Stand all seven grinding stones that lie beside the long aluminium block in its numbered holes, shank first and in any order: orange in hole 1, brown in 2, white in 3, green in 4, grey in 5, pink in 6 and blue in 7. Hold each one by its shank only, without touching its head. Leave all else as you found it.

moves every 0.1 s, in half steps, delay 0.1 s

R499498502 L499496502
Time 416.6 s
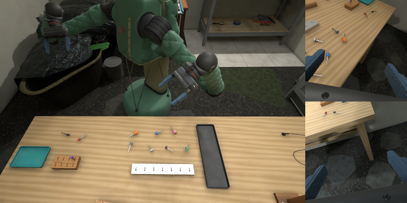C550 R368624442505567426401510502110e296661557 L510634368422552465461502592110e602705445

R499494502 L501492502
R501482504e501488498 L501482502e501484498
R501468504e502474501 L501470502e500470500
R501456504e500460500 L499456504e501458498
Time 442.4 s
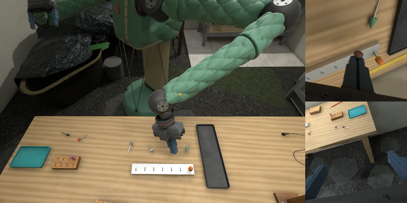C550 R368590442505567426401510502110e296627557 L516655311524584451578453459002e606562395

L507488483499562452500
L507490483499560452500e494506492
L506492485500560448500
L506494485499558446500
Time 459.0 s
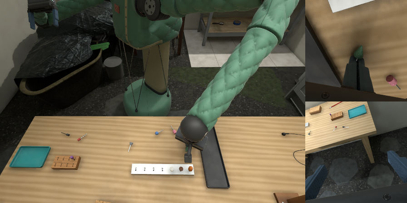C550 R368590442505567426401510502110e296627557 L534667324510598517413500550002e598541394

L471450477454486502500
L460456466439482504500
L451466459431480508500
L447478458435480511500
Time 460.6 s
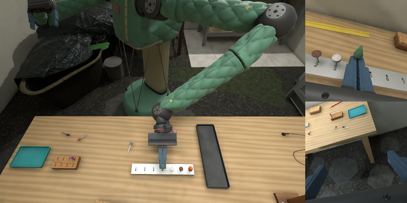C550 R368590442505567426401510502110e296627557 L504660297498538408400500502002e600565388

hold
L499500502
hold
hold
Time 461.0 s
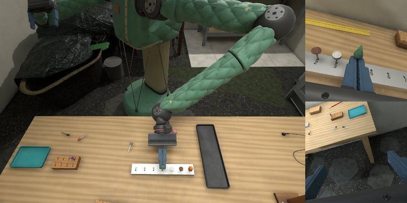C550 R368590442505567426401510502110e296627557 L504661298498538408400500502002e600566388

hold
hold
L501498502
hold
L501500502
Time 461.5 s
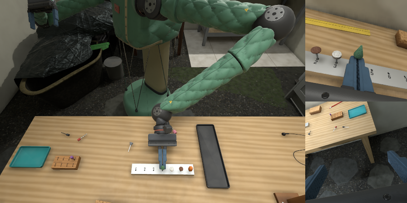C550 R368590442505567426401510502110e296627557 L504662297498538408400500502002e600567388

L501500504
L501500504
L499500502
hold
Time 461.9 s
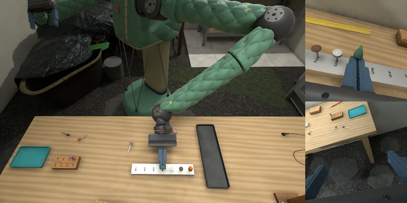C550 R368590442505567426401510502110e296627557 L504662298498538408400500502002e600567388

L501500502
hold
hold
hold
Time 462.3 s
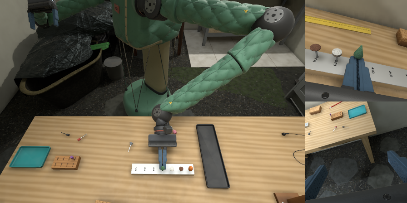C550 R368590442505567426401510502110e296627557 L504663298498538408400500502002e600567387

L501496502500500500521
hold
hold
hold
hold
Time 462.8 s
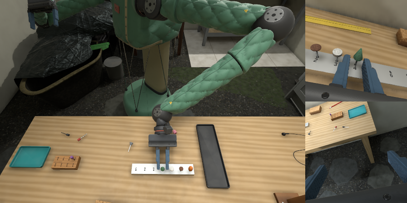C550 R368590442505567426401510502110e296627557 L504663298498539408400500502023e600567388

hold
hold
hold
L497494503
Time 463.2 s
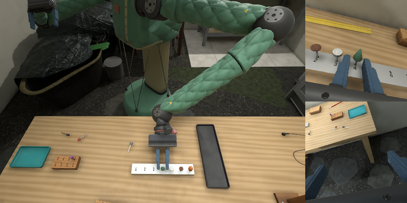C550 R368590442505567426401510502110e296627557 L504663298498539408400500502023e600567387

hold
hold
hold
L501488517
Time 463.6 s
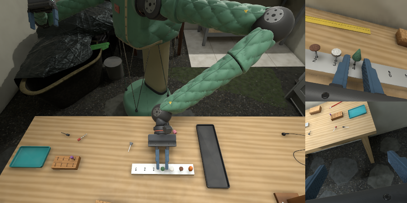C550 R368590442505567426401510502110e296627557 L504663298498539408400500502023e600567387

L500480531501498504500
L493476540508490523500
L482476541516480546500
L478482533523472558500
